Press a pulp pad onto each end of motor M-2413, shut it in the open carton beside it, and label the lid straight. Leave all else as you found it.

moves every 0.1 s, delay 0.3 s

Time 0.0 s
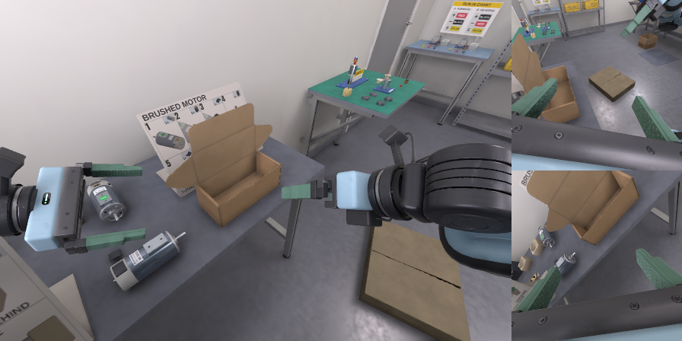C541 R523573317449566555586543528110e614582276 L450570310586533539530528409110e377599233 E495541

hold
E508499
E527498
E556496
E588494
E617492
E639490
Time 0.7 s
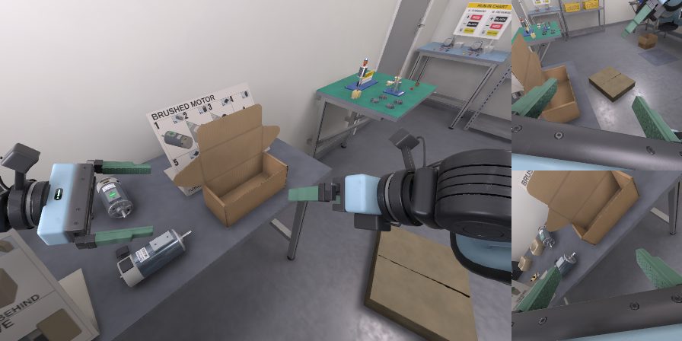C541 R529573315452566558587543522110e616582268 L455570312588533534525528407110e377599241 E499541

E652489
E657488
E652489
E639490
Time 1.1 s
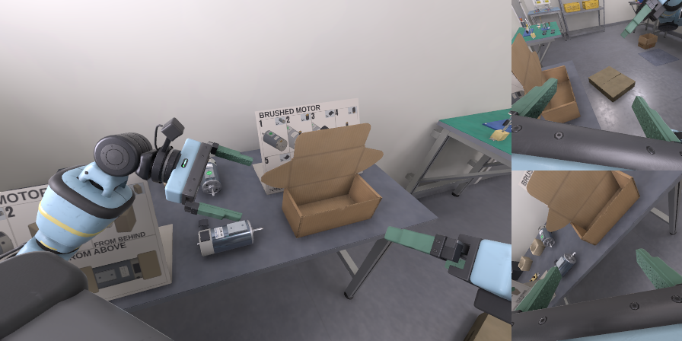C539 R568574289487566574587543477110e621583205 L502571322593533486476528407110e399600298 E528539

E617491
E588493
E554496
hold
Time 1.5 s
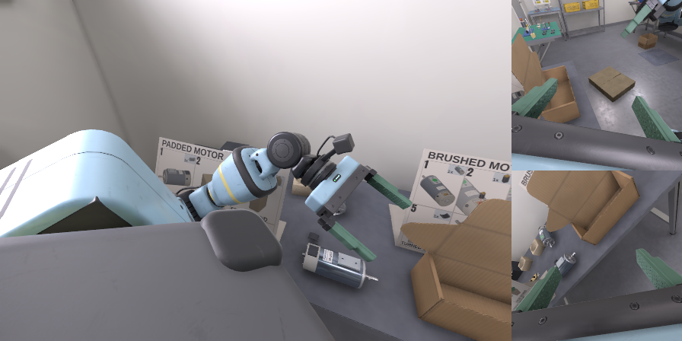C536 R591575234534566567555543429110e583584135 L559572300566533433425528440110e462601343 E565536

hold
hold
hold
hold
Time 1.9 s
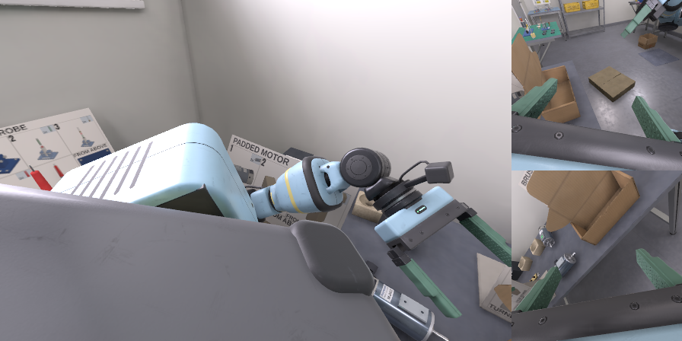C535 R590576211550566556536543417110e558585117 L575572283548533419413528461110e492601348 E579535

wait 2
B501498501
B504493503
B508487507
B512482510
B515477512
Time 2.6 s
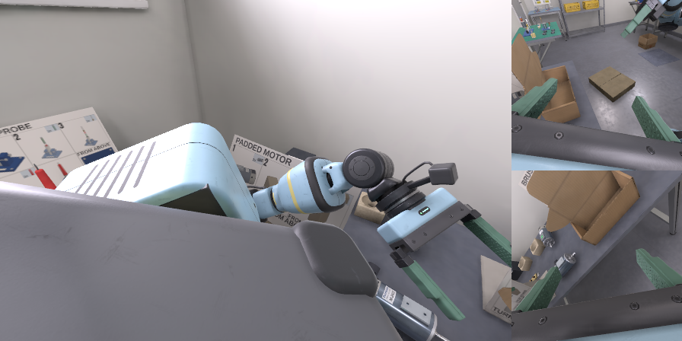C535 R590576210550566556536543417110e557585116 L575572282547533418412528461110e492601348 E580535

B517473513
B519470515
B520468517
B522466518
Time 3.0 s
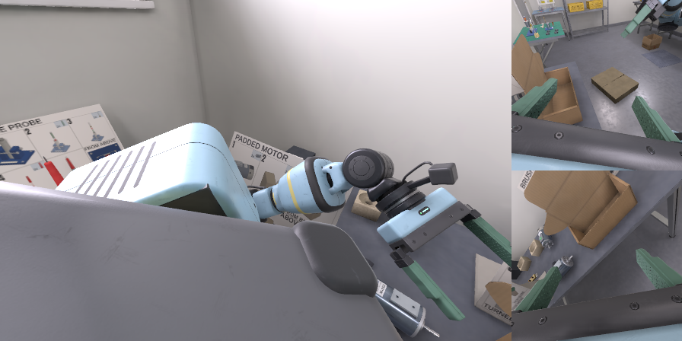C535 R590576210550566556536543417110e557585116 L575572282547533418412528461110e492601348 E580535

B522465518
B522465518
B521466518
B520469517
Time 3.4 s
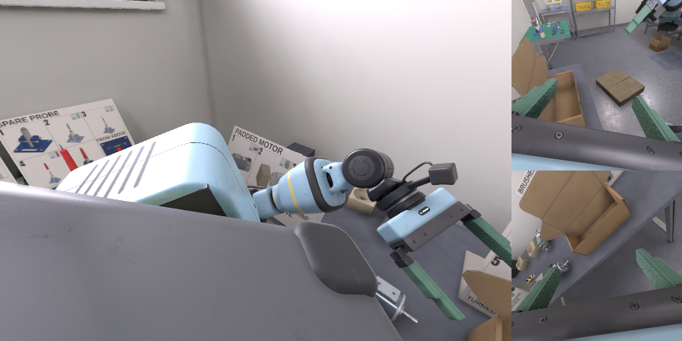C535 R590576210550566556536543417110e555585118 L575572282547533418412528461110e491601350 E580535

B518472515
B516475513
B513479511
B510484508
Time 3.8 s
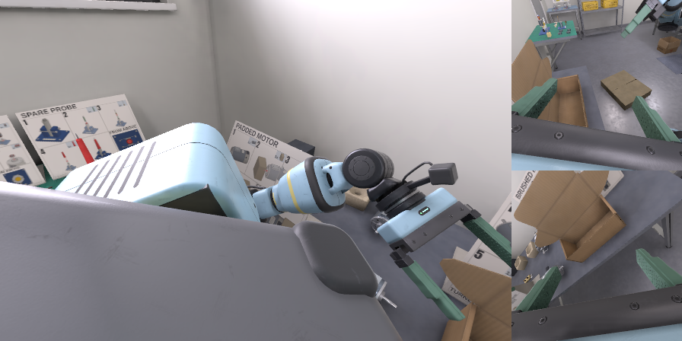C535 R590576210550566556536543417110e557585117 L575572282547533418412528461110e492601348 E580535

B506490505
B503496502
hold
hold
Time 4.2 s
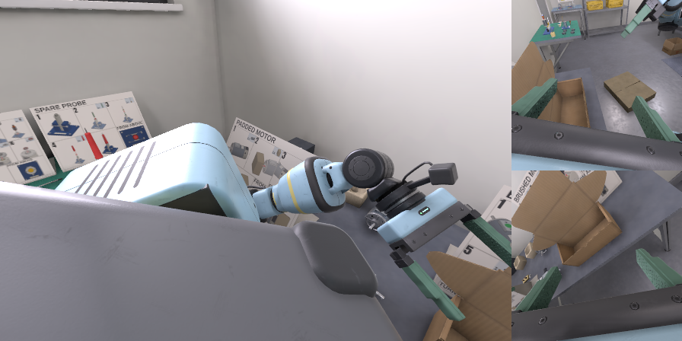C535 R590576210550566556536543417110e556585117 L575572282547533418412528461110e491601349 E580535

hold
hold
hold
E489502
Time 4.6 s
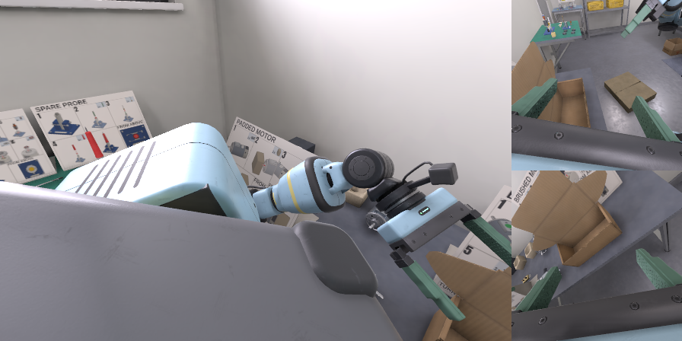C535 R590576210550566556536543417110e557585116 L575572282547533418412528461110e492601348 E580535

E467505
E436510
E404515
E377519
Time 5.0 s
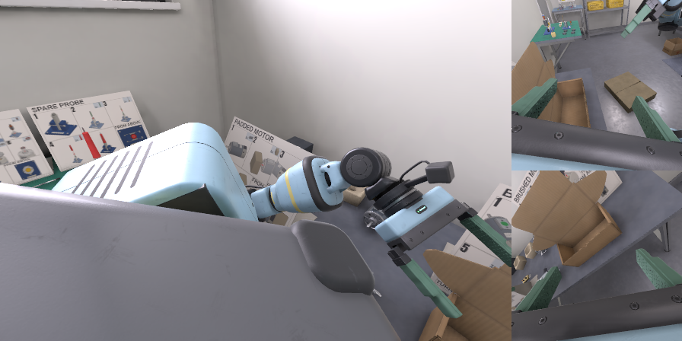C535 R590576212549566557538543418110e560585118 L574572284549533419413528459110e489601348 E578536

E358522
E348524
E347524
E357522
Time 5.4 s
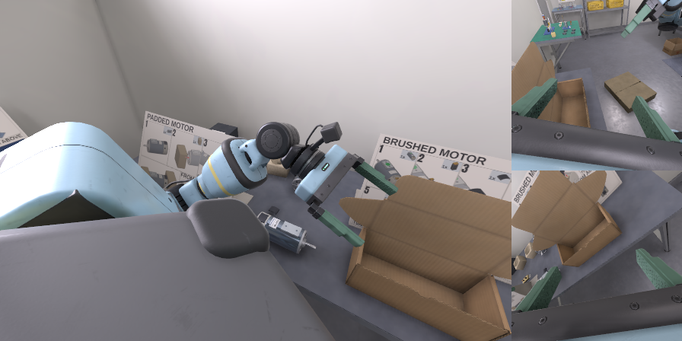C540 R585574259515566574573543446110e605583162 L537570314582533453444528422110e432599329 E550540

E375519
E402515
E435510
hold
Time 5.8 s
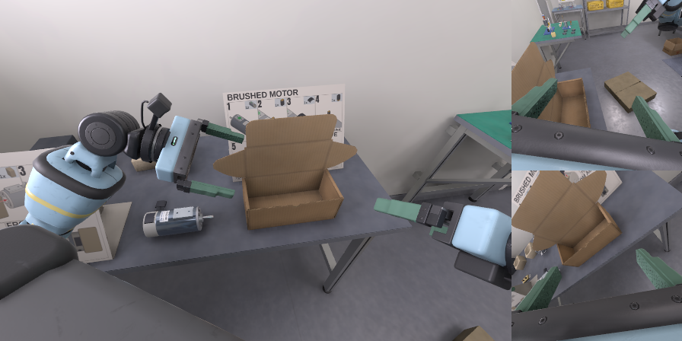C546 R549572306468566568590543500110e623581239 L478568321594533511501528404110e384597271 E513546

hold
hold
hold
hold
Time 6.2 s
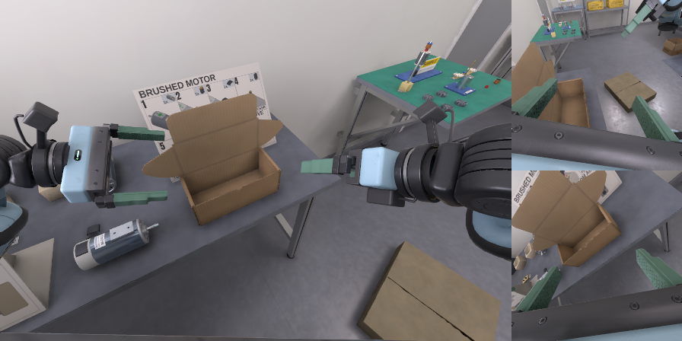C548 R531571316454566559588543520110e617580267 L458567315589533531522528407110e378596245 E500548

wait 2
L493508499498498504500
L486516498495495509500
L479523497493493514500
L474528496491492516500
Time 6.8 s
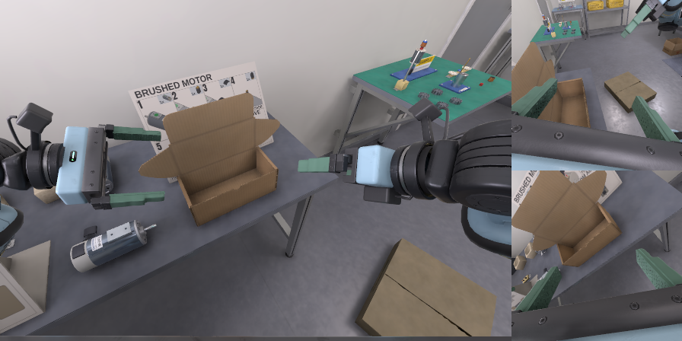C548 R531571316454566559588543520110e617580267 L456569315588536532523528407110e376596244 E500548

L470532493490492517500
L468533491489492518500
L466533491489491519500
L465533490489491519500
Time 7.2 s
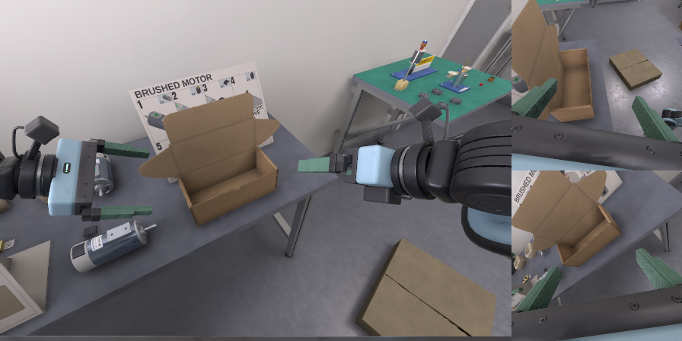C548 R531571316454566559588543520110e617580267 L447579313575555536528523407110e370590240 E500548

L464532490489492519500
L465531490490492519500
L466529491490491519500
L467528492490491519500
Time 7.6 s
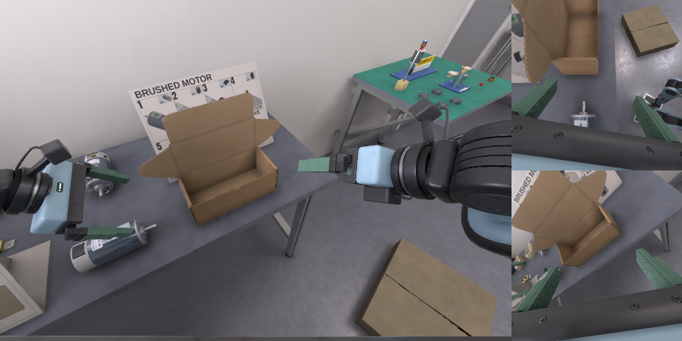C548 R531571316454566559588543520110e617580267 L432593309552579533534516407110e362580233 E500548

L468526494491491519500
L470524495492491518500
L476519496493492515500
L482514497494494511500
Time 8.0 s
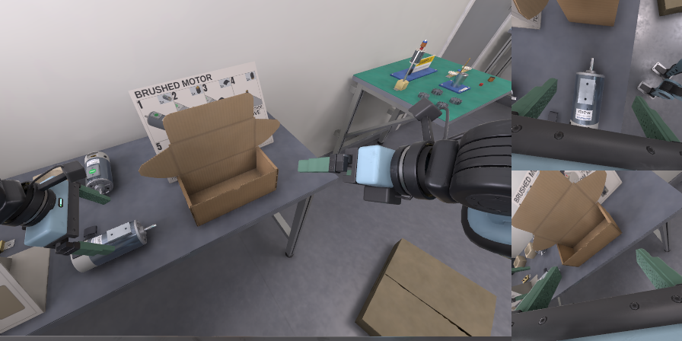C548 R531571316454566559588543520110e617580267 L415607305519595523543513411110e359572232 E500548

L490508498497497506500
L497503499499499502500
hold
hold
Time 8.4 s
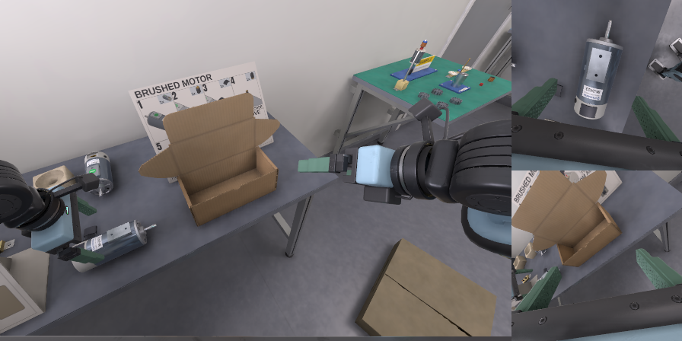C548 R531571316454566559588543520110e617580267 L407614303501599517549514414110e359573234 E500548

L500509501500500500495
L500519502500500500486
L499527503
L499531504500500500496
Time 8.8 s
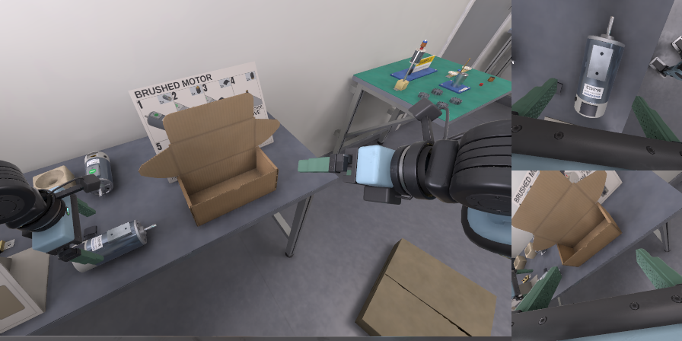C548 R531571316454566559588543520110e617580267 L407614303500599516549514414110e360573235 E500548

L499531503
L499527503
L499520503
L500513503501501500460
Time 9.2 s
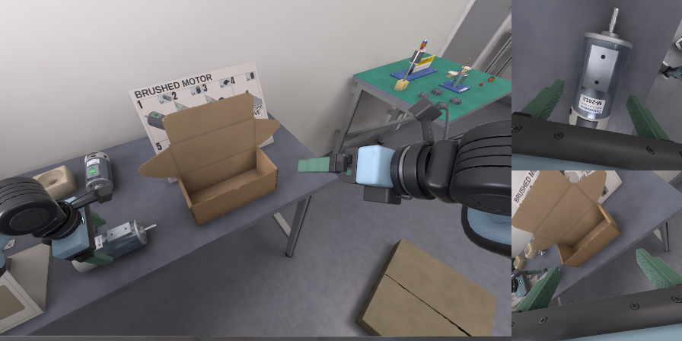C548 R531571316454566559588543520110e617580267 L407627304500599516549513414092e361578233 E500548

L500507501500500500460
L500504500500500500460
L500502500500500500490
L500502500500500500490
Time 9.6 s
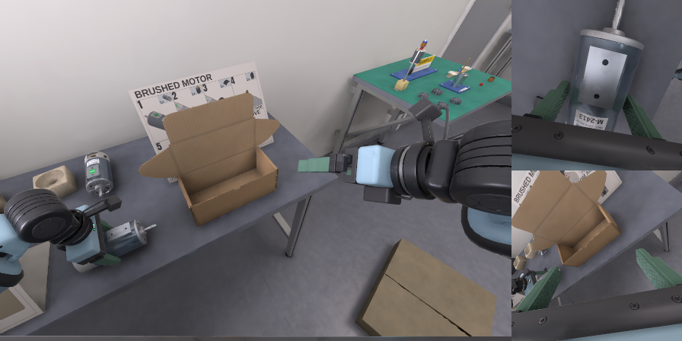C548 R531571316454566559588543520110e617580267 L406634305500599516548514414072e363582233 E500548

L500502500500500500490
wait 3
L500497500
L500489500
L500477500
L500464501
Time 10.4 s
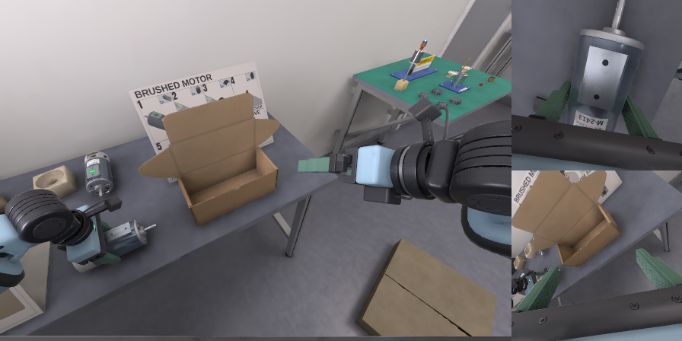C548 R531571316454566559588543520110e617580267 L406634305500599516548514414071e363582232 E500548

L501451500
L501449500
L500452501
L500457500
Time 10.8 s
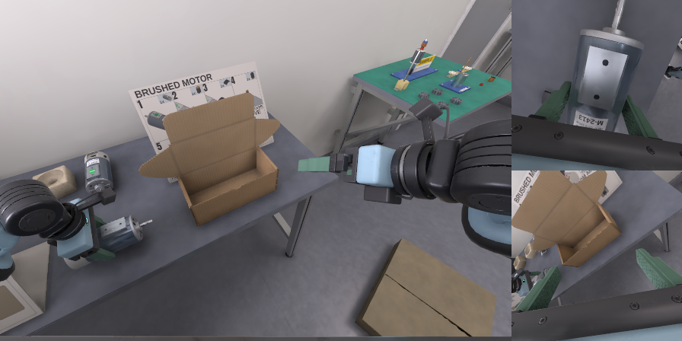C548 R531571316454566559588543520110e617580267 L406626305500599515548513414071e362580233 E500548

L500462500
L501469500
L501481500
hold
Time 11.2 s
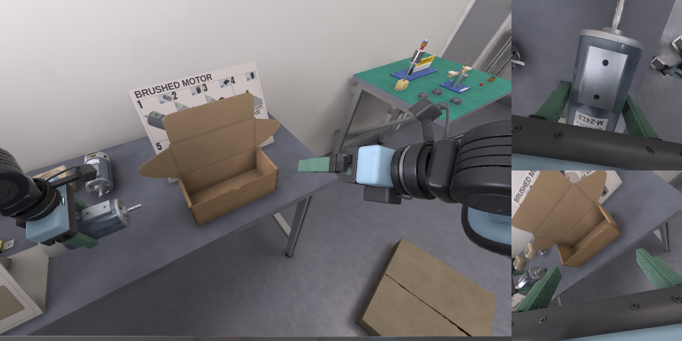C548 R531571316454566559588543520110e617580267 L406606305500599516548514414071e361574238 E500548

L500495499
hold
hold
hold
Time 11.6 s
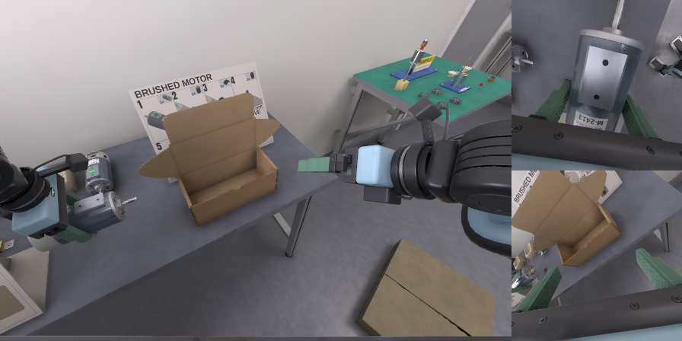C548 R531571316454566559588543520110e617580267 L406603305500599516548514414071e361573239 E500548

L495492508506497498500
L488490518513494496500
L480488526519492495500
L476486531522490494500e491488475
L474483535524489494500
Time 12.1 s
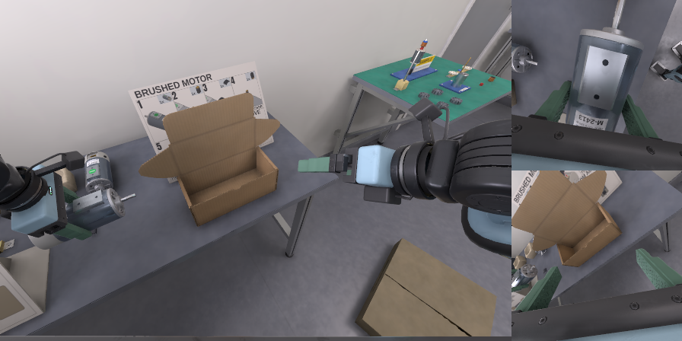C548 R531571316454566559588543520110e617580267 L405602308502598522551518416071e360572238 E500548

L474482536526489495500e509527483
L474483535526488495500e524554489
L474485533525486495500e536564497
L475486532525484496500e546564505
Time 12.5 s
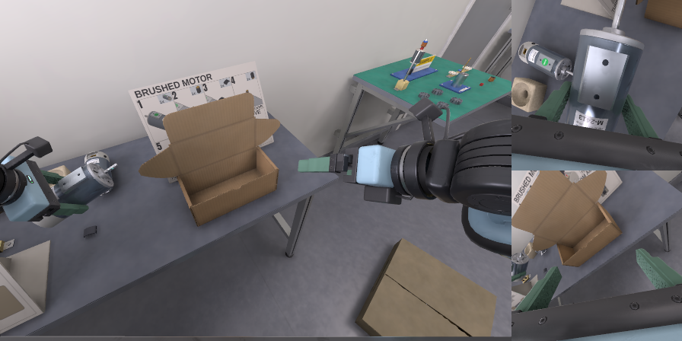C548 R531571316454566559588543520110e617580267 L395599322504585552565537434071e357570228 E500548

L476486531525484496500e554560511
L476487529524484496500e561554517
L475489526523483495500e565546521
L475492522523482495500e566536522
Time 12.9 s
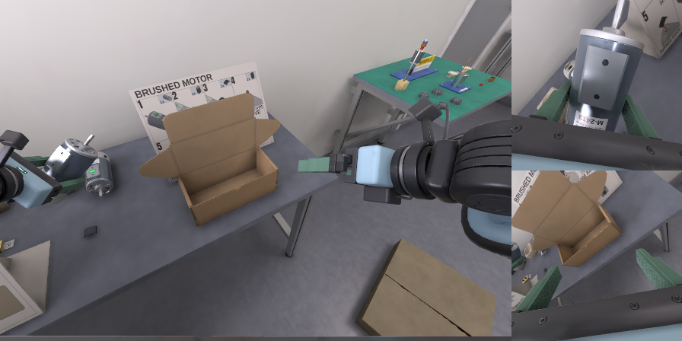C548 R531571316454566559588543520110e618580267 L382595339493558581580552470071e378602228 E500548

L473494519523481495500e564526523
L472496517522481494500e564517527
L472499515522482494500e558508529
L472500513521482494500e552500531
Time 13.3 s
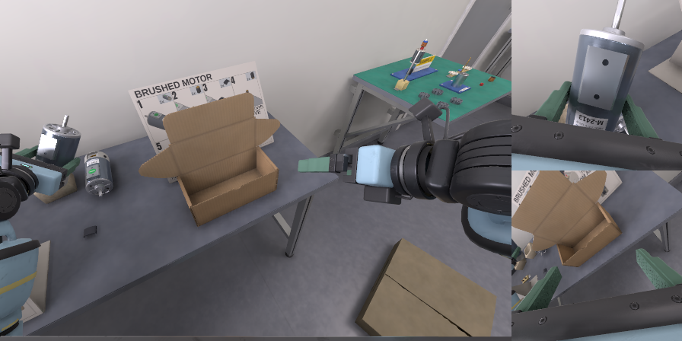C548 R531571316454566559588543520110e617580267 L372594349476534591587550504071e399615235 E500548

L470501511520483494500e541494532
L468501508519484494500e526490529
L467503505518485494500e515488527
L467504504518487494500e508486527
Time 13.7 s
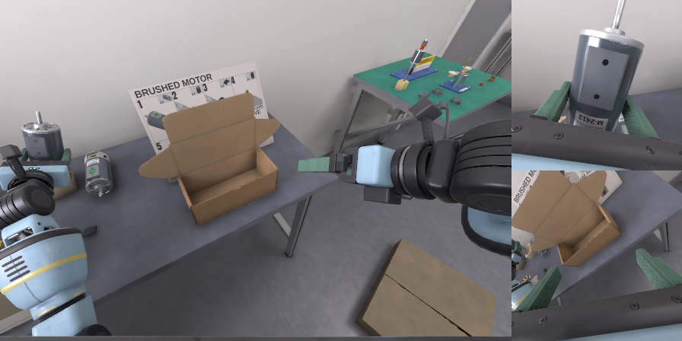C548 R531571316454566559588543520110e617580267 L357598357451509587584531544071e427618251 E500548

L468504503517488495500
L472502502513489496500
L478498501510492497500
L489493501507496499500
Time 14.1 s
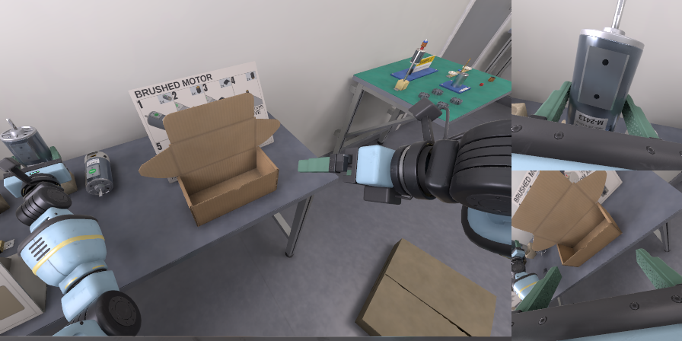C548 R531571316454566559588543520110e618580267 L343603359436497577576511564071e431614260 E500548

hold
hold
hold
L500493500500500498500
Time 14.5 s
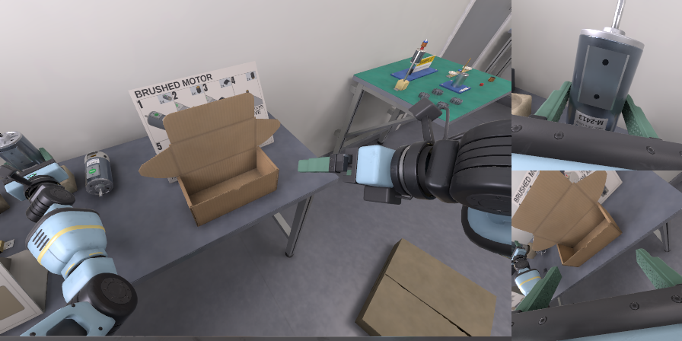C548 R531571316454566559588543520110e618580267 L335606359428493569570500572071e429610266 E500548

L500495500499500494500
L500496499499500491500
L501497499498500491500
L501498499499500493500
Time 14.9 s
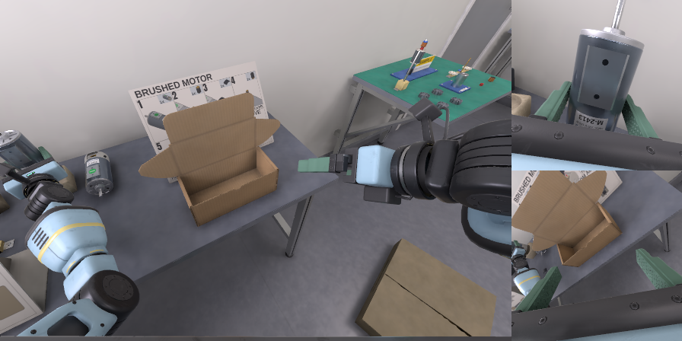C548 R531571316454566559588543520110e618580267 L335605360428496569570499572071e430609267 E500548

L500500500500500496500
L499501500
L497499500
L495497500
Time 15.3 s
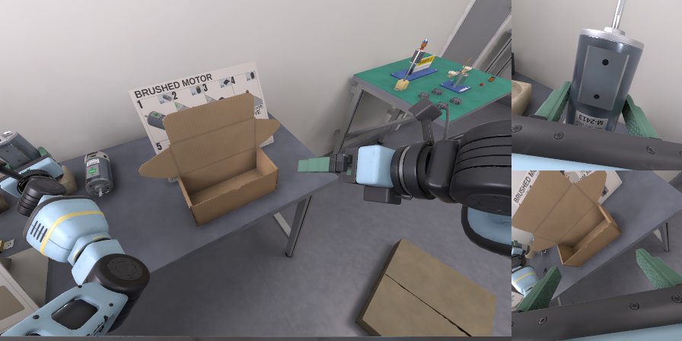C548 R531571316454566559588543520110e617580267 L335607360429509569569491572071e435604274 E500548

L495496501
L497494500502500504500
L501495499503500507500
L505497498503500509500
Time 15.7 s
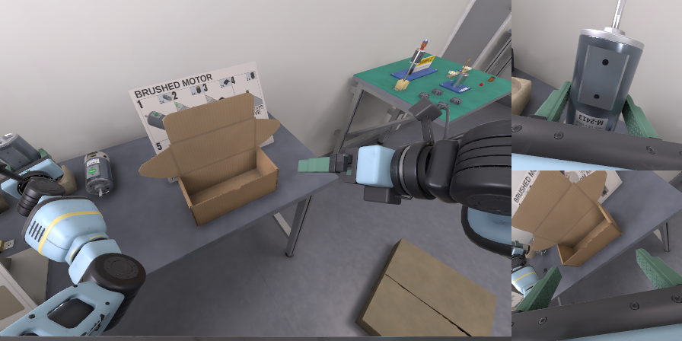C548 R531571316454566559588543520110e618580267 L333609360429509569569491572071e433604274 E500548

L507496497504500511500
L507497496504500511500
L506500496503500509500
L503502498
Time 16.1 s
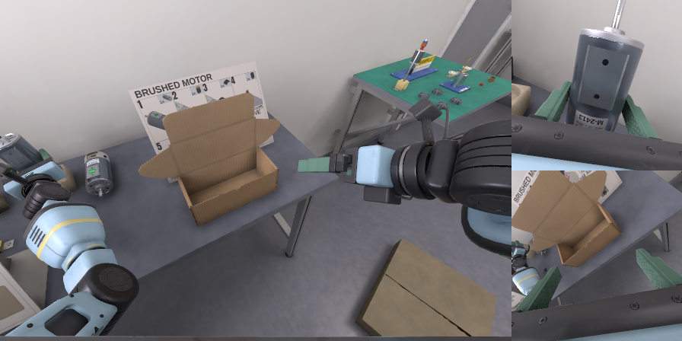C548 R531571316454566559588543520110e618580267 L334609360428499570570496572071e430607270 E500548

L501504499
L500504499500499501500
L500506499
L500507499500500499500
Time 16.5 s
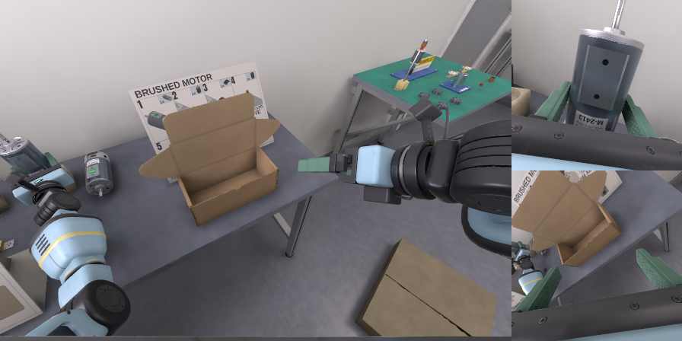C548 R531571316454566559588543520110e618580267 L336611360429491570570500571071e426611264 E500548

L500506499
L500499500499500500500
L500491499
L500481498501500500500
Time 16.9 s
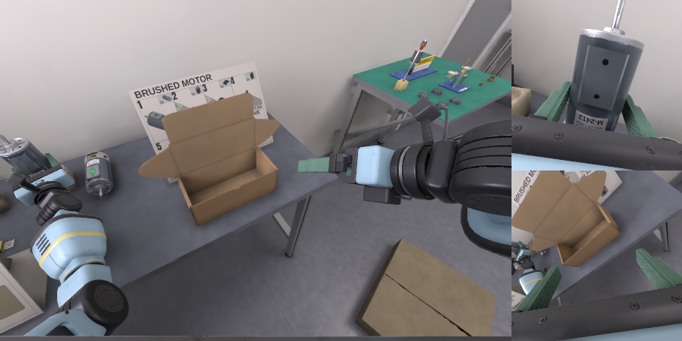C548 R531571316454566559588543520110e617580267 L335611360429490569570501572071e425611264 E500548

L500470498502500501500
L501457499
L501455500
L500456499
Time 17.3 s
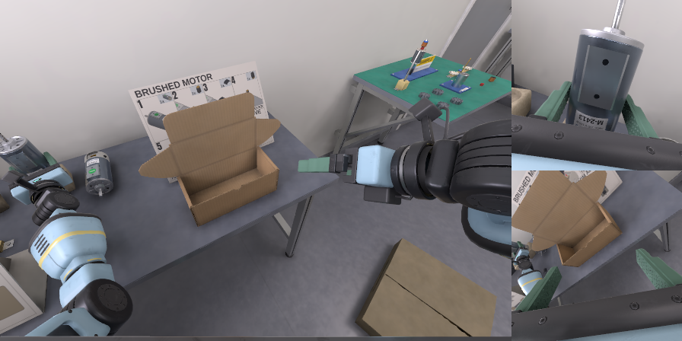C548 R531571316454566559588543520110e618580267 L336607359429491570570500571071e428611265 E500548

L500461499
L501474499
hold
L501495499
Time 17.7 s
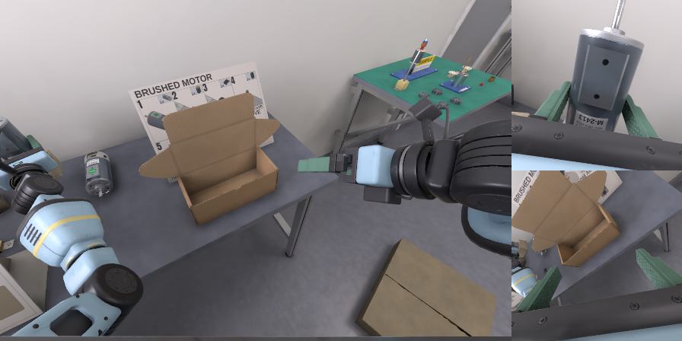C548 R531571316454566559588543520110e618580267 L335591359429491570570500571071e432606271 E500548

hold
hold
hold
L501482501501500503500
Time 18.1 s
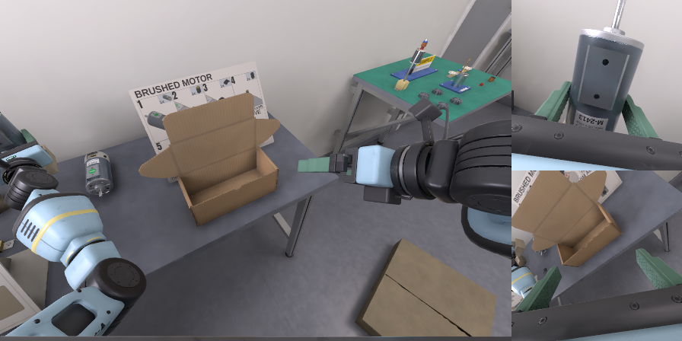C548 R531571316454566559588543520110e618580267 L335589359429490570570500572071e433606272 E500548

L500469502501501505500e493498502
L500454502502502506500e490495504
L500450501501502506500e491492507
L500444499502501507500
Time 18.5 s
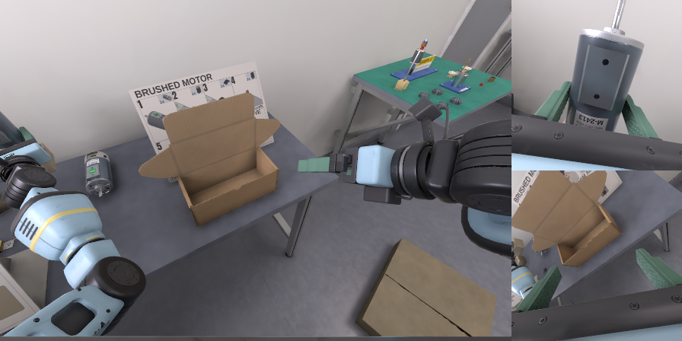C548 R531571316454566559588543520110e618580267 L336586360429489570570502571071e433606272 E500548

L499445495502501506500
L499444491501502505500
L498444486501501504500
L499446480e492490509
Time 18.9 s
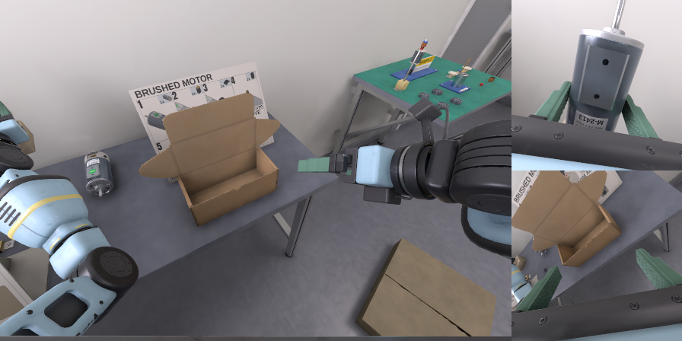C548 R531571316454566559588543520110e618580267 L335566361432483572572507569071e429602276 E500548

L500449477502500501500e493489508
L501450473502500500500e496486511
L501451470503499499500
L502457467502499497500
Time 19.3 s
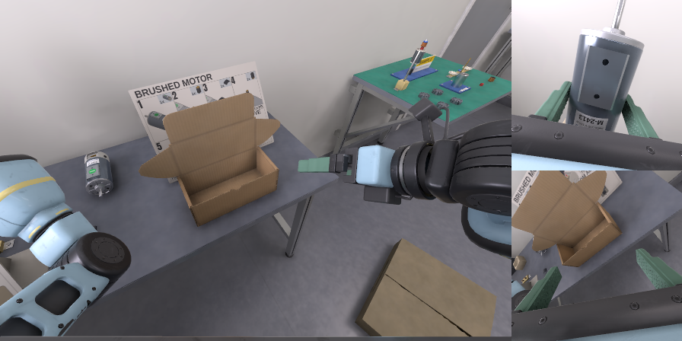C548 R531571316454566559588543520110e618580267 L334545354434482573572510568071e426597280 E500548

L503459465502498496500
L503463462501498497500
L504467462501498497500e493483509
L503472467500498497500
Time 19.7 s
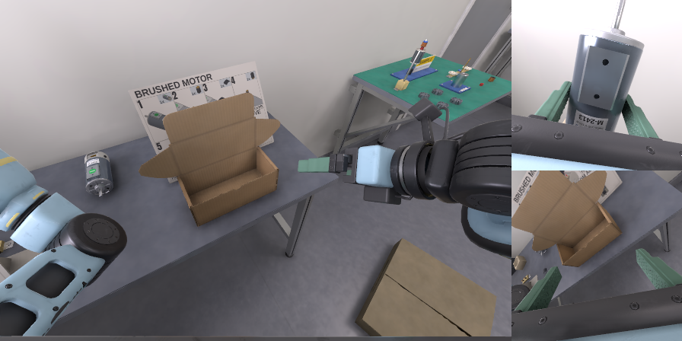C548 R531571316454566559588543520110e618580267 L334527341432484572572505569071e425590286 E500548

L503477476501499498500
L503486487501499499500
hold
hold
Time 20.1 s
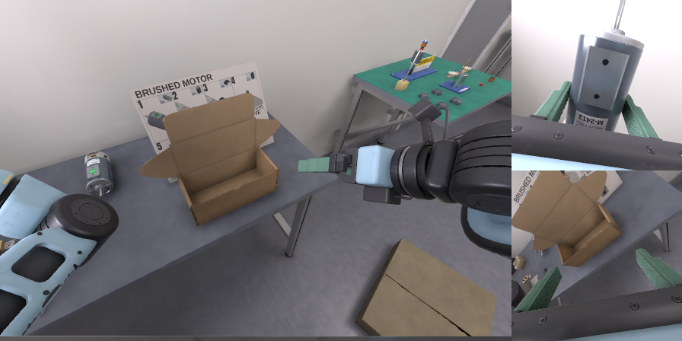C548 R531571316454566559588543520110e618580267 L335515325429489570570501571071e423580291 E500548

hold
B500501500
B500504497
B500509491
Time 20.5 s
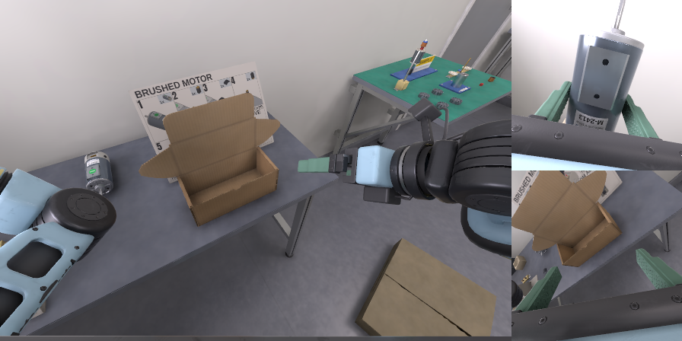C548 R531571316454566559588543520110e618580267 L335514324428490569569500572071e423579292 E500548

B500515484
B501521478
B501527473
B501530470
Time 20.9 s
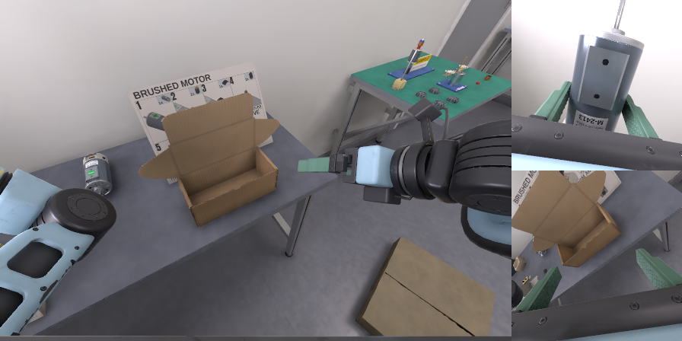C548 R531571316454566559588543520110e618580268 L335514324429490569569501572071e423579291 E500548

B501533467
B501534466
L501496499501500502500 B502534465
L501496499 B502532467
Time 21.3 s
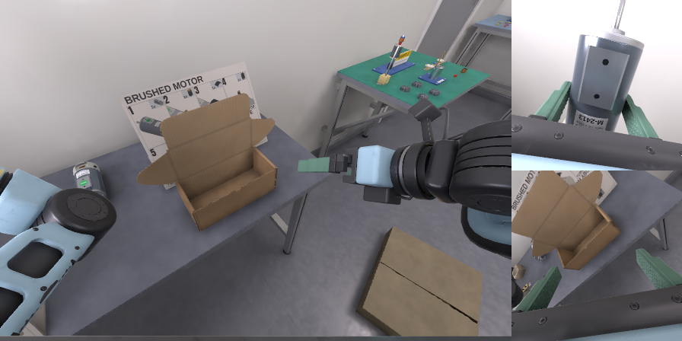C548 R531571316454566559588543520110e618580267 L335514325428490569569500572071e423579292 E500548

B501530469
B501527473
B501522477
B500516483
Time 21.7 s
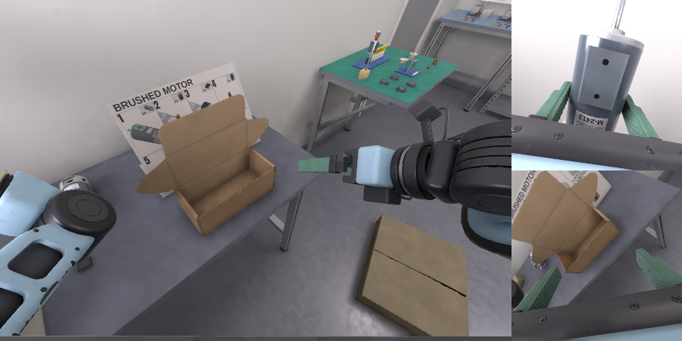C548 R531571316454566559588543520110e618580267 L335514325429489569570501572071e423580291 E500548

B500510490
B500504496
hold
hold
